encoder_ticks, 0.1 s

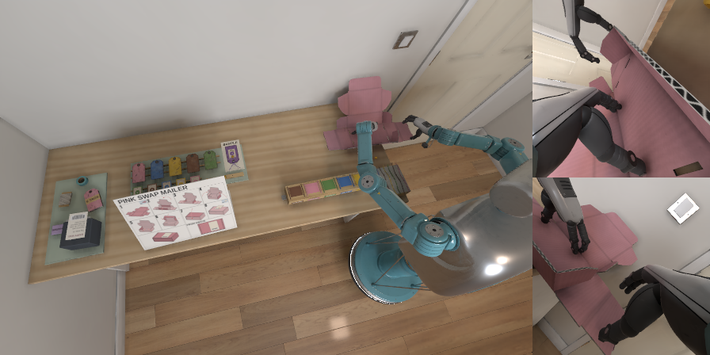R joints 77 39 -73 109 21 -74 66, 625 -154 57, 32 -3 -95, 95 6 31, 80, tips 15 -1 124, 21 94 125, 4 94 125. L joints 76 8 -42 46 70 -59 -79, 721 57 14, 47 -3 -88, -5 100 -6, 96, tips 13 12 121, 20 -101 125, 4 -106 125. Torso joints 208. Base. Camera 136 857 1151, 38 -15 -91, -32 -95 2
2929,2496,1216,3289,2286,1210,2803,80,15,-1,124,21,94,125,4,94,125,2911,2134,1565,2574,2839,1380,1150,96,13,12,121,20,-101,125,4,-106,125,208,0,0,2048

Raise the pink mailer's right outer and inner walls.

2893,2481,1198,3330,2149,1129,2912,79,15,-1,124,21,94,125,4,94,125,2912,2124,1554,2546,2827,1382,1145,86,17,8,122,24,-89,128,4,-106,125,207,0,0,2048
